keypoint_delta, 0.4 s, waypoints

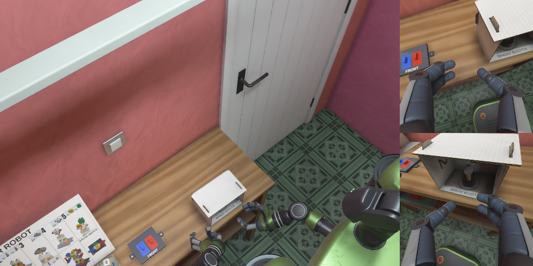R 166 1556 618, -73 53 44, 51 0 86, 39, tips 0 -28 146, 12 27 147, -12 27 146. L -4 1522 518, -33 71 62, 94 17 31, 40, tips 0 29 145, 12 -28 147, -12 -28 146. Base. Camera 2400, -1 84 55, 100 1 0

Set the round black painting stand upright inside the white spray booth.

done
